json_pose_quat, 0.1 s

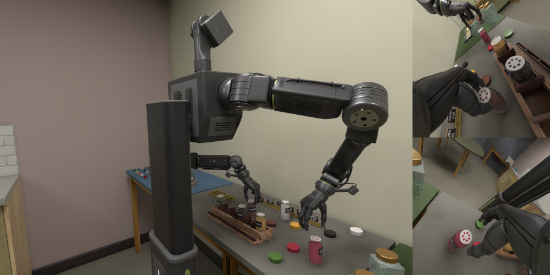R 269 -322 951, 0 0 -100, -95 32 0, 58, tips 13 4 105, 20 74 105, 5 74 106, -8 34 55, -17 33 50. L 324 24 910, 0 0 -100, -22 98 0, 31, tips 12 -16 104, 21 -59 105, 4 -59 105, -8 -34 50, -16 -29 52. Base. Camera -426 -726 1341, 55 83 -11, 83 -56 -3
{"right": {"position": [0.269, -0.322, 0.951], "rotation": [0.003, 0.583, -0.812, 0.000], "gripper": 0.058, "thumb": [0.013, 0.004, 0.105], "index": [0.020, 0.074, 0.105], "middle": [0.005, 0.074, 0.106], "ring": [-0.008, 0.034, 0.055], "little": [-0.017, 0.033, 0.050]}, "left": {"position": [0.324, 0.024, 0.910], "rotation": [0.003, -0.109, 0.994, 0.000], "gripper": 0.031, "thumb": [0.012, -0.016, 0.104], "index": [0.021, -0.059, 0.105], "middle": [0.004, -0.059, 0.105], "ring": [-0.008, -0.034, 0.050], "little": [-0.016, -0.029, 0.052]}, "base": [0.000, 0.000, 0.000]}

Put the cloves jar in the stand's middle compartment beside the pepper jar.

{"right": {"gripper": 0.059, "index": [0.020, 0.075, 0.105], "middle": [0.005, 0.075, 0.106], "little": [-0.017, 0.032, 0.050]}, "left": {"position": [0.311, 0.027, 0.952], "rotation": [0.002, -0.020, 1.000, 0.000], "gripper": 0.016, "thumb": [0.015, -0.040, 0.098], "index": [0.019, -0.047, 0.102], "middle": [0.004, -0.047, 0.101], "ring": [-0.008, -0.034, 0.051], "little": [-0.015, -0.029, 0.052]}}
